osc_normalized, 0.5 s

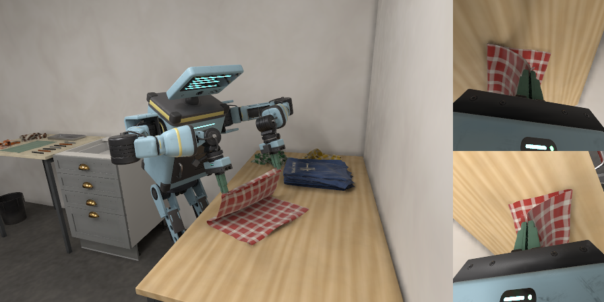R 487 -169 995, 32 0 -95, -95 -1 -32, 2. L 488 168 993, 32 1 -95, 95 0 32, 2. Base. Camera 1231 -832 1448, -70 65 -29, 69 72 -5

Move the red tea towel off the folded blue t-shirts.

[0.311, -0.003, -0.233, -0.003, -0.213, 0.001, 0.99, 0.307, 0.009, -0.235, -0.007, -0.209, -0.002, 1.00, 0.000, 0.000, 0.000]
